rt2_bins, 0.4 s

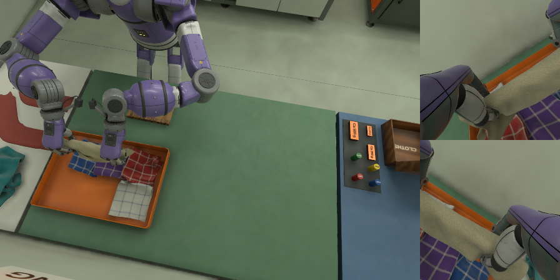R 610 -89 171, 7 3 -100, 100 0 7, 6, tips 15 27 124, 23 49 125, 5 48 126, -12 46 121. L 609 77 172, 8 -4 -100, -100 -1 -8, 1, tips 17 -35 124, 20 -53 126, 3 -49 127, -13 -47 122. Base. Camera 805 435 971, -37 -5 -93, -18 98 2

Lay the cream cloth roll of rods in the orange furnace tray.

0 146 122 126 127 122 128 255 128 128 128 128 128 128 128 128 128 128 128 128 146 122 127 128 123 127 255 128 128 128 128 128 128 128 128 128 128 128 128 128 128 128
